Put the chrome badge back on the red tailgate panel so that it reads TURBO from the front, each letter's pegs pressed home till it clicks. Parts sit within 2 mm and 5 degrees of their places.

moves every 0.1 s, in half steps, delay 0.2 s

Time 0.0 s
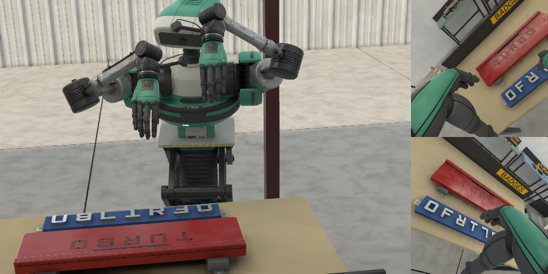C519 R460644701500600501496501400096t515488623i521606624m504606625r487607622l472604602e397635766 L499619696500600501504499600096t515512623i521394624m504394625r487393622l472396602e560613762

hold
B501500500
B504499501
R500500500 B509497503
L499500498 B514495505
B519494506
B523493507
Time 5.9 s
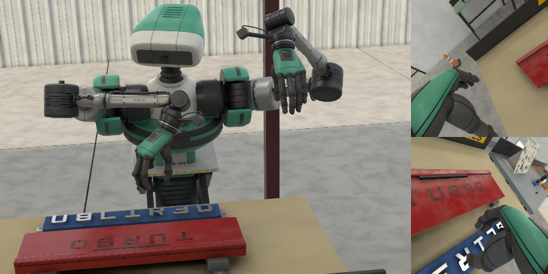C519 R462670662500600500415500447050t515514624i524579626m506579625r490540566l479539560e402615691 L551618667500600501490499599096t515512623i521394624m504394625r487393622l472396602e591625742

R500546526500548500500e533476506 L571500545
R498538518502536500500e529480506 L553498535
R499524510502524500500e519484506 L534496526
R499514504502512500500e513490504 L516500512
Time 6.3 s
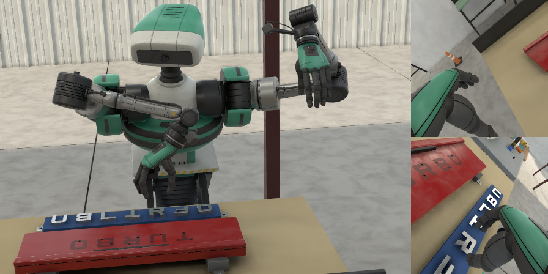C519 R462680669500600500402500479050t515514624i524579626m506579625r490540566l479539560e407612691 L565619676500600501490499599096t515512623i521394624m504394625r487393622l472396602e595629751

R500502500e506496501
hold
hold
R500512500e502496502
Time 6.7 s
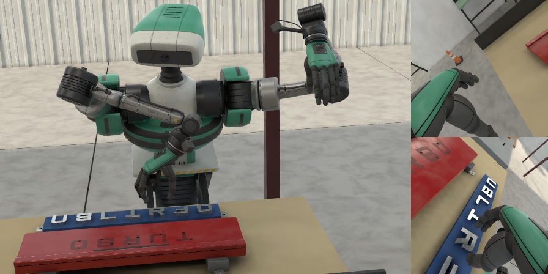C519 R462683670500600501400500490050t515514624i524579626m506579625r490540566l479539560e410610692 L570619679500600501490499599096t515512623i521394624m504394625r487393622l472396602e596630755

R498522498498498500500e510498501
R498526498e512498500
R500524500e510498501
R500520500e510498501
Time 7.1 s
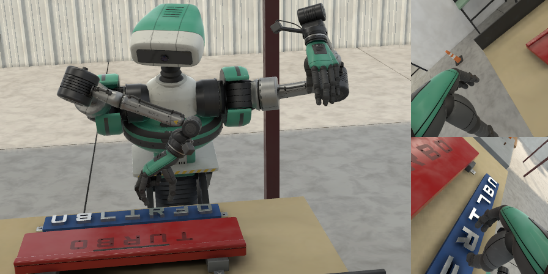C519 R462686670500600500401500489050t515514624i524579626m506579625r490540566l479539560e411609692 L570619679500600501490499599096t515512623i521394624m504394625r487393622l472396602e596630755

R500518500
R500514500
R500512500
hold
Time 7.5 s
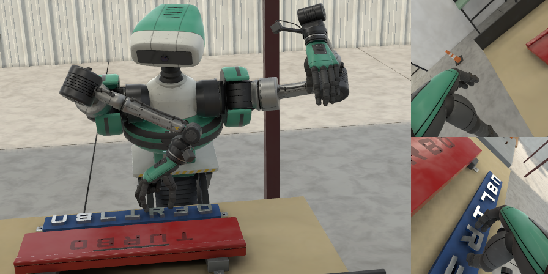C519 R462690670500600500401500489050t515514624i524579626m506579625r490540566l479539560e413609692 L570619679500600501490499599096t515512623i521394624m504394625r487393622l472396602e595630755

R498502500
hold
hold
R500502500
R500504500
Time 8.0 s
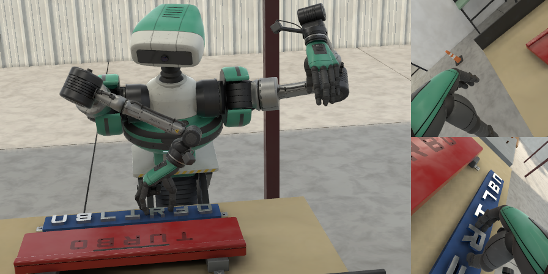C519 R461692670500600500401500489050t515514624i524579626m506579625r490540566l479539560e413610692 L570618679500600501490499599096t515512623i521394624m504394625r487393622l472396602e595630755

R500504502
hold
hold
R500502500
hold
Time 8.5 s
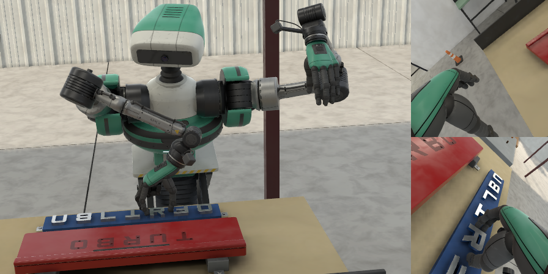C519 R461692670500600500401500489050t515514624i524579626m506579625r490540566l479539560e413610692 L570619679500600501490499599096t515512623i521394624m504394625r487393622l472396602e595630755

R496500503
R495500505t500503500i500497500m500497500
Rt500508500i500491500m500492500
Rt500512500i500487500m500488500
Rt500511500i500488500m500488500
R502502500500500500500t500502499i499497499m500499499
